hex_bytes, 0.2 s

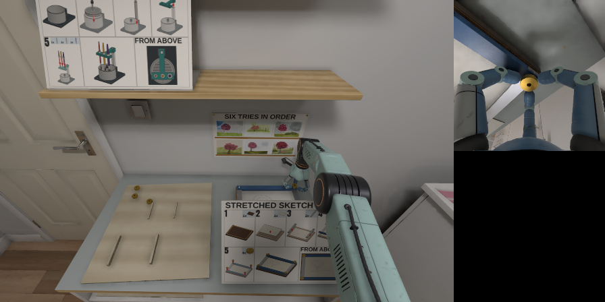R 335 733 625, 0 100 1, 98 0 18, 30, tips 0 -24 132, 20 12 132, -19 11 132. Base. Camera 771, 0 63 78, 100 0 0

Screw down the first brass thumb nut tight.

8008008008008007CAC6A800800800811808801800800800800800800
